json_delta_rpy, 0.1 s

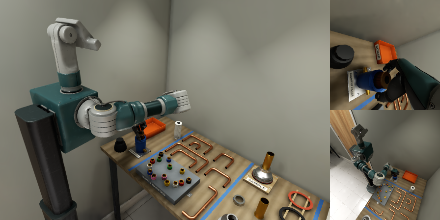R 462 25 966, 16 -27 -95, 82 57 -2, 68, tips 15 5 124, 24 88 125, 6 88 125, -10 40 66, -22 39 59. Base. Camera -329 -690 1711, 73 50 -47, 59 -81 5

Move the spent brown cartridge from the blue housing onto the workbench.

{"arm": {"grip": 0.63, "thumb": {"thumb_x": 0.0, "thumb_y": 2.0, "thumb_z": 0.0}, "index": {"index_x": 0.0, "index_y": -2.0, "index_z": 0.0}, "middle": {"middle_x": 0.0, "middle_y": -2.0, "middle_z": 0.0}}}
